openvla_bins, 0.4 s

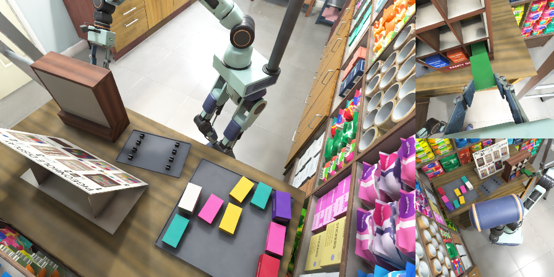R -509 -315 998, -26 90 35, -93 -32 15, 52. Base. Camera 1656, 7 -57 -82

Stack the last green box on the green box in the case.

113 161 107 126 130 129 93 128 128 128
